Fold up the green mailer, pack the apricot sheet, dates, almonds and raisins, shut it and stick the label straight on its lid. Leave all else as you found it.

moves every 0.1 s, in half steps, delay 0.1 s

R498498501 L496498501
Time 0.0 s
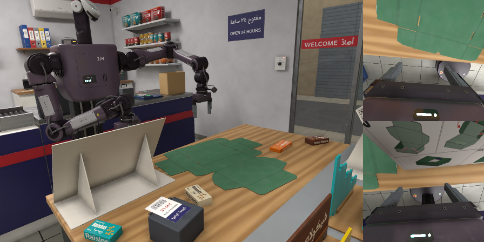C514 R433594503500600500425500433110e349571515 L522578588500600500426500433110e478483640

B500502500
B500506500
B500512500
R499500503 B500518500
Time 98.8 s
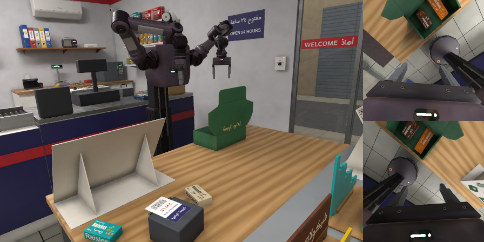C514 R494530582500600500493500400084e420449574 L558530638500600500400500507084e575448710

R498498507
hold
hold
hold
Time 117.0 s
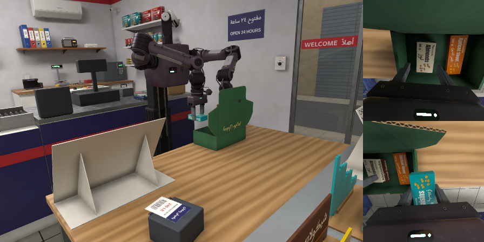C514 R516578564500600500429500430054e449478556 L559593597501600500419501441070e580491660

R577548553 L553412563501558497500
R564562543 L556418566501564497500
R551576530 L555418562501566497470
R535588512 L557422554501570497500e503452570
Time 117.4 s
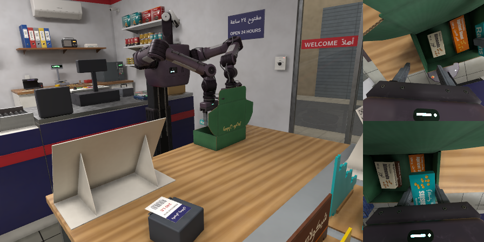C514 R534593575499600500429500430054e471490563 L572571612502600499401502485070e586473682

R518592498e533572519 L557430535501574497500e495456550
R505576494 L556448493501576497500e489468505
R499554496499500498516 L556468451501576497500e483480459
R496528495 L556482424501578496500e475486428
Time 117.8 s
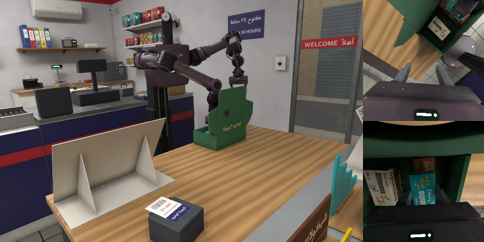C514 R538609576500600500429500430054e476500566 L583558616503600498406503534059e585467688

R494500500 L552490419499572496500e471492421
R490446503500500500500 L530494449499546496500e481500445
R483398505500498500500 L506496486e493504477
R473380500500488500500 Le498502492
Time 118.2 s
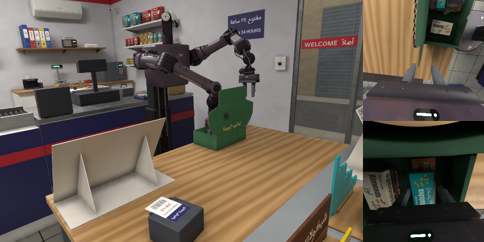C514 R538609576500600500429500430070e475499565 L594556601503600497433504574040e580464675

R461384489498476501500
R447396470498458501500
R434408456498442501500
R427414447498436501500
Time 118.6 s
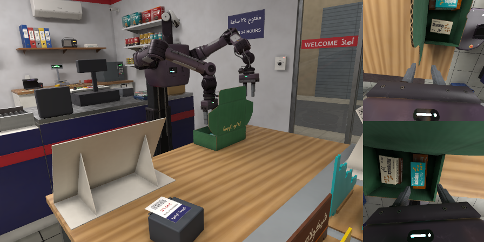C514 R528581572501600499448499414070e458480559 L594556601504600496434505575040e580464675

R428416445498432501500e420438493
R437420446498428501500e430442503
R456426445496426501470e446452508 L499498503
R496444439496422501500e492466513
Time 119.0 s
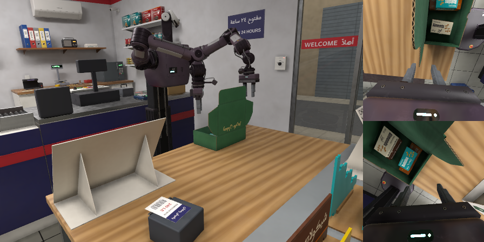C514 R514563560502600498499498400070e441467558 L593556601504600496434505575040e580464675

R536464434496420501500e538478515
R568482435496420501500e574488521
R580490440496426501500e586494526
R551494463496454499500
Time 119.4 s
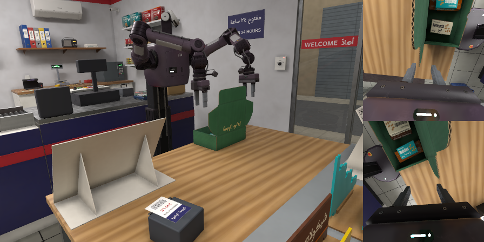C514 R520557547503600497550496413062e448463561 L594556601504600496434505575040e580464675

R514496491497484499500
hold
hold
hold
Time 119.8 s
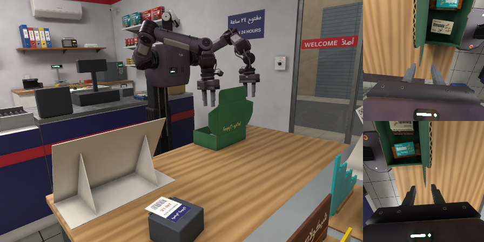C514 R527556542503600496567495426040e455463563 L594556601504600496434505574040e580464675

hold
hold
hold
hold
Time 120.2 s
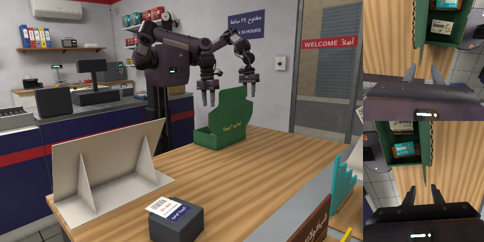C514 R527556542503600496567495426040e455463563 L594556601504600496434505575040e580464675

hold
hold
R497500499
L500500500
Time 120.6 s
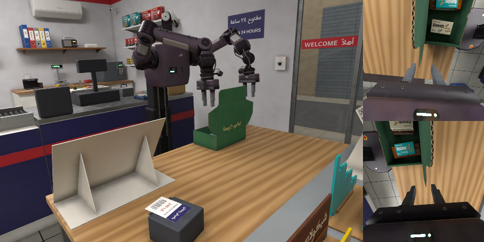C514 R527556542503600496567495425040e455463563 L594556601504600496433505574040e580464675

hold
hold
hold
R502528499503504503500e523534493 L503528497504502505500
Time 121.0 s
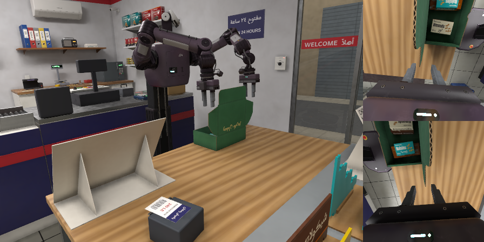C514 R527556542503600496567495425040e455463563 L594556601504600496434505575040e580464675

R506558498506508505480e536556489 L508558493507504508480
R505576496506506505500e535554491 L506574494e506552465
R504568499503502501460 L504568499501500502460e513556481
R499540504 L497540505500500500500
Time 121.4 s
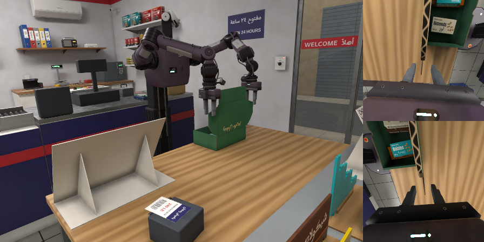C514 R529571541500600500564500423025e460473561 L596571599499600500435500576040e582474669

hold
hold
R496496501
hold
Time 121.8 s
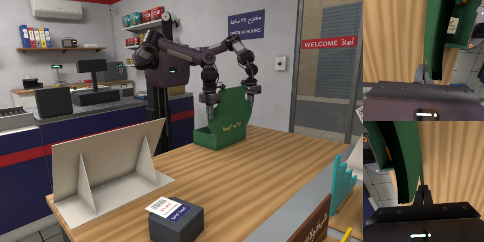C514 R528572541500600500564500423002e460474561 L595572600500600499435500576002e582475669

R498498501500504500500 L499500503500494500500
R489496512499528498500 L488500510500470500500
R482496524499554498500 L477498520497446499500
R483496533499566498500 L469500522497434499500
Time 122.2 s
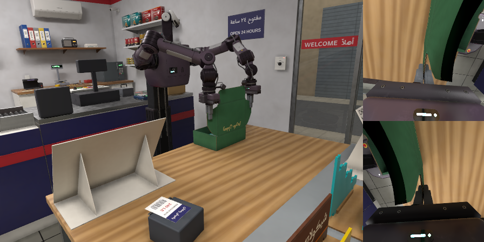C514 R527572543501600499546499411002e457475559 L593572601501600499420501560002e584476673

R485496534499568498500e487512492 L466500519498430501500
R492498534501568497500e494508495 L464500513498430501500
R496498535501568497500e499512496 L463500509501432502500
R499498536502566499500 L464500505499432503500
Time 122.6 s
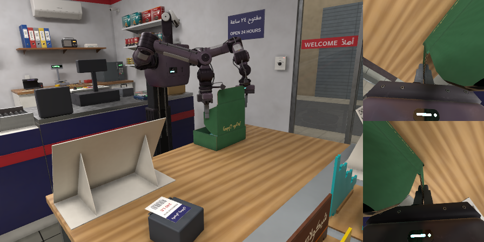C514 R525573550502600498503498400002e454477558 L587572604502600498402502518002e586478676

R502498535501566497500 L463500501498432501500e500512494
R507498536501566497500 L463500497498432501500e496502487
R512496532501566497500e521504506 L466500492498432501500e492494480
R516496531501568497500e526496511 L467500487498432501500e492502475
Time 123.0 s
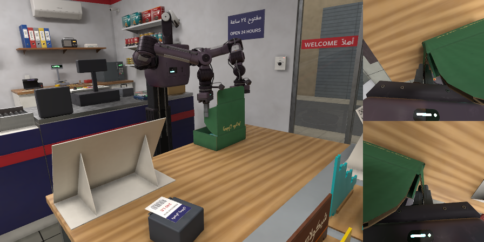C514 R527573558502600497448499415002e455480557 L579572604502600497409501460002e586479675

R515498529499562496500e521504506 L469500487496436499500e496512480
R505504524493540490500e499508498 L474508498489460493500
R492512521484516484500e481510491 L478514511483484486500
R484514522482506483500e473518487 L481516519480494483500
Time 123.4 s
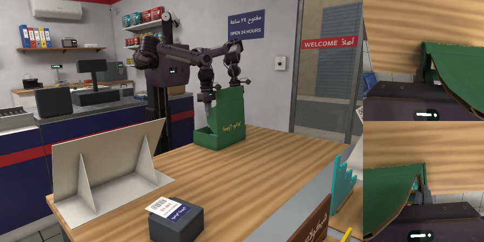C514 R529574562507599492424500435002e455480557 L574573602507599493426500433002e586481675

R484514522482504483500e476520489 L483518518480496483500e513522529
R485518519479502481500 L484522516478498482500
R484522517479500479500 L484524517477500480500
R483524518477500480500 L484526517477500480500
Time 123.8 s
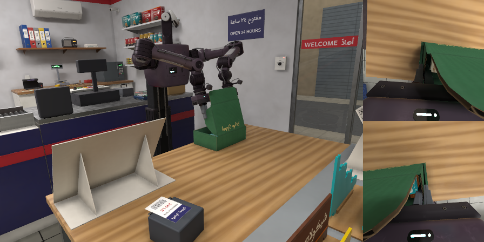C514 R525578566521595475423501437002e449484555 L570578606521595476427499431002e589485682

R484524517479500481500 L484526517477500480500
R486526517479500481500e490550495 L484528517479500479500
R488526514479500481500e487568493 L486530515479500481500e505548509
R488528514478498482500e491560497 L487530512478502482500e505562522
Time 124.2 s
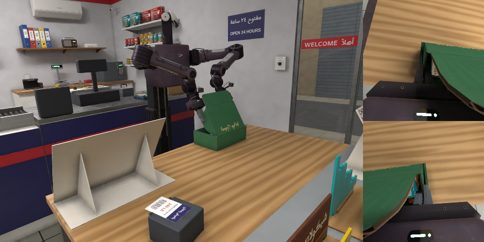C514 R522584570538582457423502436002e446495553 L567584609538582457427498431002e591493685

R489526512480498483500e492548500 L489528512480502483500e505554524
R493516511489500491500e494530500 L493518511489500491500e500532513
R495504506 Le500510506
L497502503
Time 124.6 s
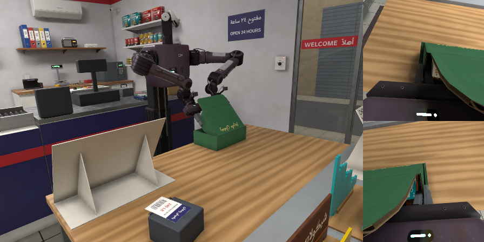C514 R521588571545574449423502436002e445502553 L566588611545574449427497432002e591500688

hold
L497502503502500499522
hold
hold
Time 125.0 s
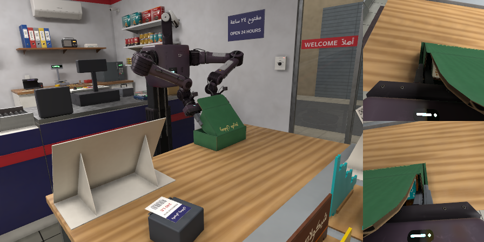C514 R521588571545574449423502436002e445502553 L566588611545573449427498432002e591501688

hold
hold
hold
L495500504503502501500
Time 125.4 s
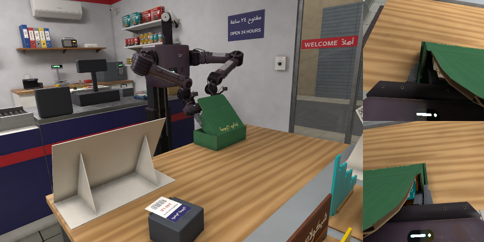C514 R521588571544574449423502436002e445502553 L566588611545574450427498432024e591501688

L472516525508508500500e501530516
L454530548514512498500e498556526
L473524546510510499500e497536537
L504506534506506500500e503504551
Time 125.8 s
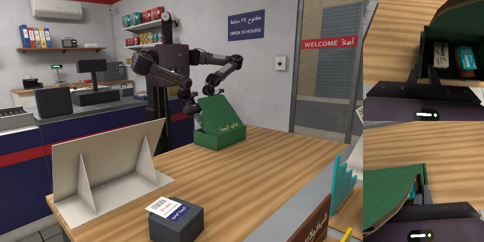C514 R521588571544574449423502436002e445501553 L560593618542577452423503437024e591507691

L544496553517514501500e506466592
L569488573528528502476e500440628
L568466565534542502500
L552442545536552501500
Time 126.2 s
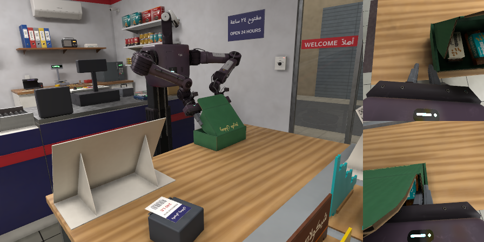C514 R521588571544574449423502436002e445502553 L571591630535584459414511450024e592501711

L529422518536560501500
L510410497536564501500
L502404487536564501500
L503400484536564501500e507436448
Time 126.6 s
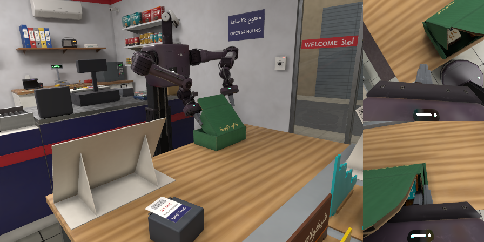C514 R521588571544574449423502436002e445502553 L577571632515595472402517505000e590489719

L502400485534566502500e497410436
L494404481534564500500e487394424
L467426460527556500500e473390401
L438450436520546502500e466410385
